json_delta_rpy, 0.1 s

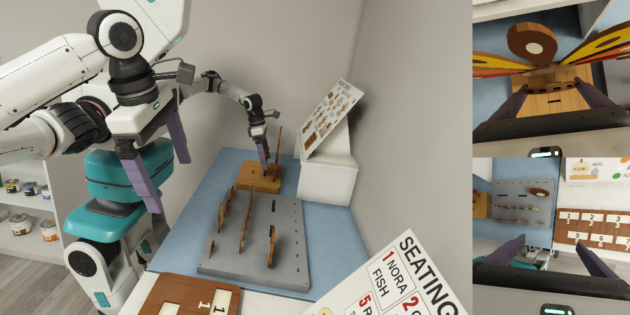R 314 -294 280, 17 26 -95, 3 -97 -25, 128. L 426 377 62, 31 1 -95, 6 -100 0, 116. Base. Camera 529 -724 531, -19 90 -39, 97 24 7

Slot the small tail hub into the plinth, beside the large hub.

{"left": {"position": {"x": -0.5, "y": -0.4, "z": -2.6}, "grip": 0.83}}
